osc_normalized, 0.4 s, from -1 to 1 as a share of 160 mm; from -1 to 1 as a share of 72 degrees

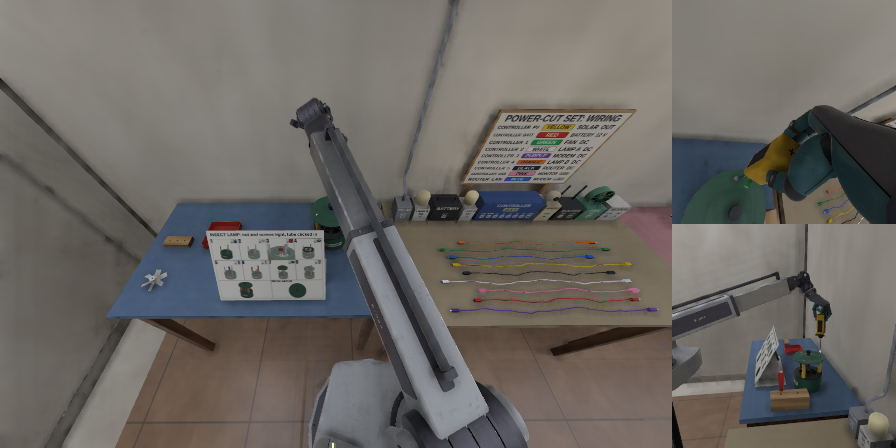R 726 407 411, 0 0 -100, 95 -30 1, 36, tips 15 20 122, 24 71 123, 5 71 123, -8 28 65, -17 31 57. Base. Camera 29 192 893, 62 17 -77, 27 -96 0

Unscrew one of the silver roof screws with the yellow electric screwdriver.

[0.006, 0.021, -0.079, 0.000, 0.000, 0.000, 0.56, -0.007, 0.002, 0.001, 0.001, -0.007, 0.000, 0.000, 0.000, 0.000, 0.000, 0.000, 0.000, 0.000, 0.000, 0.000, 0.000, 0.000, 0.000]
